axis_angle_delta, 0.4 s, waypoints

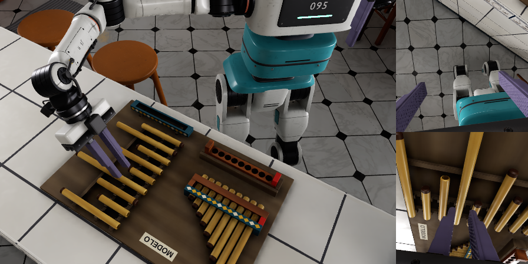R 428 -557 979, 31 39 -87, -78 62 -1, 23. L 289 97 1200, 0 0 -100, 0 -100 0, 128. Base. Camera 894 -470 1668, -62 14 -77, 17 98 4

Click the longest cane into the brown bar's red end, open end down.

right position: 0.2 -0.5 -0.4; rotation: 0.18 0.08 -0.98 2.5
left position: 0.0 0.0 0.0
base: 0.0 0.0 0.0
